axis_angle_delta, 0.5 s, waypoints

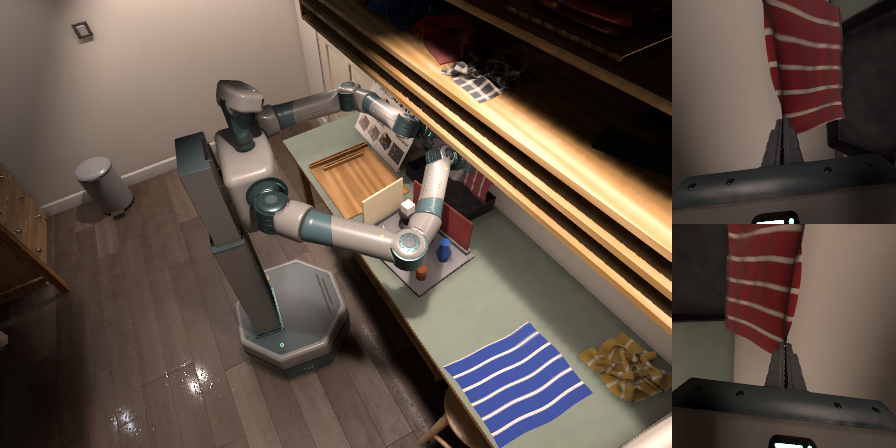R 844 -232 292, 84 11 -53, 53 8 85, 2. L 817 -30 291, 84 11 -53, -53 -7 -85, 2. Base. Camera 87 -1162 1318, 13 65 -75, 94 -31 -11

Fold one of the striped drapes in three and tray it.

right position: 0.0 0.0 0.0; rotation: 0.82 -0.47 0.31 0.1; gripper: 0.0
left position: 0.0 0.0 0.0; rotation: 0.83 -0.34 0.44 0.1; gripper: 0.0
base: -0.5 7.1 0.0
